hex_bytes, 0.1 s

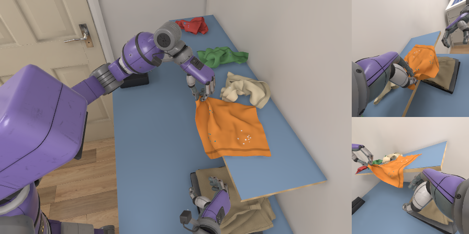R 61 644 279, -34 56 76, 91 -1 41, 50, tips 15 15 124, 21 79 125, 4 80 126, -13 80 121. L 68 538 543, 9 99 -5, -88 10 47, 0, tips 20 -40 124, 21 -53 122, 5 -44 114, -11 -42 111. Base. Camera 1700, -2 76 65, 100 3 0

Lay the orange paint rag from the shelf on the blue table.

79582785F7B68CF8207AB800800800800800800800800800800800800800800800800800800FFF800800800800800800800800800800800800800800800
